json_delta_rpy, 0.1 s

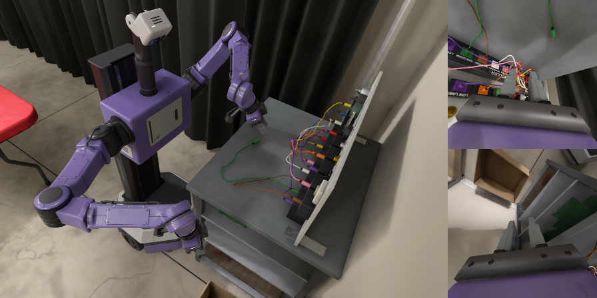R 542 -296 832, 20 21 -96, -72 70 0, 27. L 487 170 987, 40 41 -82, -62 78 9, 27. Base. Camera 762 -605 1674, -35 60 -72, 82 57 8

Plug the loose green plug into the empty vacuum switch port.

{"left": {"position": {"x": -9.2, "y": 17.2, "z": -18.3}, "rotation": {"roll": -2.4, "pitch": -0.2, "yaw": 7.3}}}
